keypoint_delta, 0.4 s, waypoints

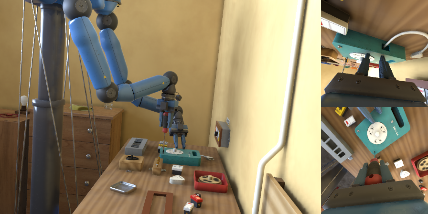R 51 300 1575, -1 100 -1, 88 0 -47, 33. L 142 429 1691, 12 70 -70, 99 0 17, 29. Base. Camera 489, 1 14 99, 100 -9 0

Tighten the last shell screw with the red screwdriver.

R500500501530499467472499533 L500502500503501501495501499 B500500500
